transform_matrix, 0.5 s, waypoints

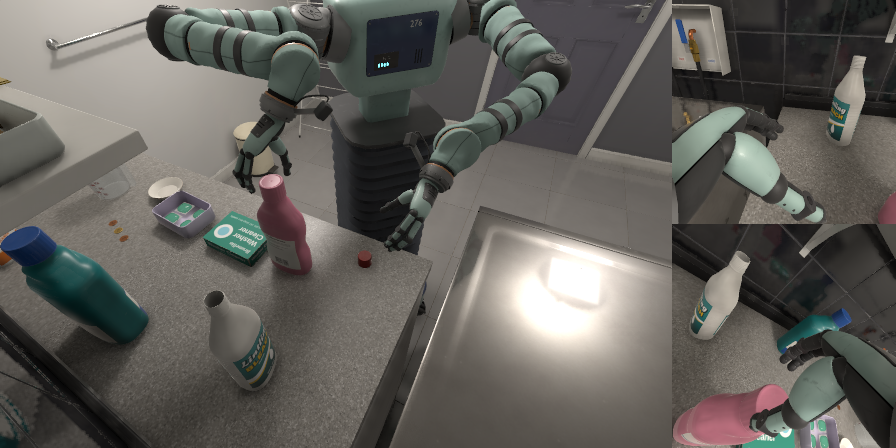R 398 -399 287, 2 0 -100, 33 -94 0, 62, tips 12 2 104, 18 77 105, 4 77 105. L 501 -198 195, -15 -72 -67, -96 26 -6, 81, tips 13 10 103, 17 -89 104, 4 -90 105. Camera 892 -381 644, -68 14 -72, 26 96 -6
right matrix: 0.943 0.331 0.020 0.398 0.331 -0.943 0.005 -0.399 0.020 0.002 -1.000 0.287; gripper: 0.062; thumb: 0.012 0.002 0.104; index: 0.018 0.077 0.105; middle: 0.004 0.077 0.105
left matrix: -0.220 -0.963 -0.155 0.501 -0.641 0.262 -0.722 -0.198 0.736 -0.059 -0.675 0.195; gripper: 0.081; thumb: 0.013 0.010 0.103; index: 0.017 -0.089 0.104; middle: 0.004 -0.090 0.105

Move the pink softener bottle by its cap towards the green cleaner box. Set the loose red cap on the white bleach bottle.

right matrix: 0.886 0.249 0.391 0.457 0.239 -0.968 0.074 -0.453 0.397 0.028 -0.917 0.309; index: 0.018 0.076 0.105
left matrix: -0.536 -0.838 -0.107 0.460 -0.788 0.541 -0.294 -0.211 0.304 -0.073 -0.950 0.125; thumb: 0.013 0.011 0.103
